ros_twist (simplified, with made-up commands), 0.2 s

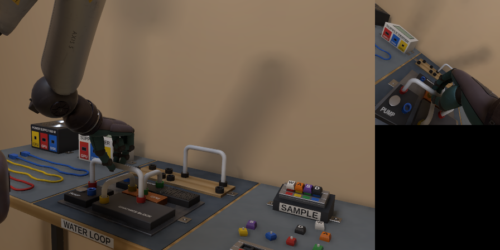R 422 136 97, 29 10 -95, 91 29 31, 9, tips 15 35 124, 24 59 125, 6 58 125, -10 41 58, -22 41 53. Camera 20 -558 328, 65 74 -17, 75 -66 4

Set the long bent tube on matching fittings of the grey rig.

twist: {linear: {x: 0.000, y: 0.000, z: -0.002}, angular: {x: 0.00, y: 0.00, z: 0.00}}
gripper: {position: 0.000}
thumb: {thumb_x: 0.000, thumb_y: 0.000, thumb_z: 0.000}
index: {index_x: 0.000, index_y: 0.000, index_z: 0.000}
middle: {middle_x: 0.000, middle_y: 0.000, middle_z: 0.000}
ring: {ring_x: 0.000, ring_y: 0.000, ring_z: 0.000}
little: {little_x: 0.000, little_y: 0.000, little_z: 0.000}
